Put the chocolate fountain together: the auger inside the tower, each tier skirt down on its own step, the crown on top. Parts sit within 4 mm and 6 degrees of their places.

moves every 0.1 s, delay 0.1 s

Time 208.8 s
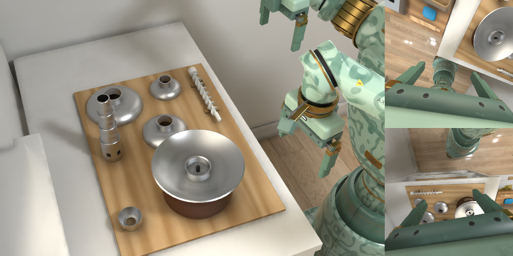C547 R552681488499600500551500414110e542658551 L555689403500600500448500585110e617646367

hold
R500499499500501500500
R496498495498504499500
R489497488496508497500 L501499500
R481496480493514496500e496502494
R472494473490521494500e495502491
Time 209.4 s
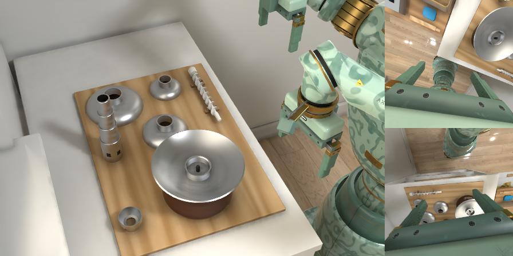C547 R550680485501600497546497411110e541659550 L555689403500600500448500585110e617646367

R463494467488528492500e493505490
R453496462486534489500e491508487
R443498459485540487500e491508486
R434502459484545485500e491510486
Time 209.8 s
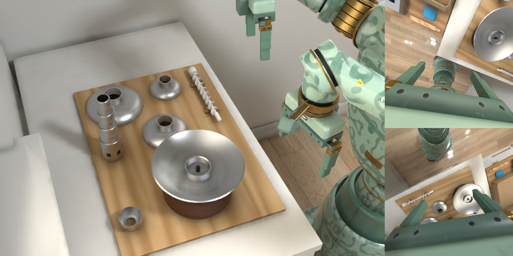C547 R535678472509598480509479403110e538660545 L555689403500600500448500585110e617646367

R426506462484549483500e490513484
R419511467484552481500e490515483
R414516475484554480500e490515484
R413520485484554480500e492516486
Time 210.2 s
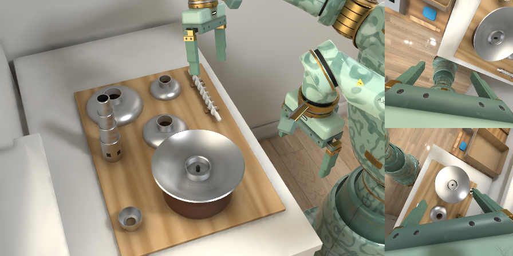C547 R505681457508588453440467427110e534664538 L555689403500600500448500585110e617646367

R415524495485552481500e492516485
R420526504486549483500e494515488
R429526510487544486500e494514489
R439524515489538488500e496513490
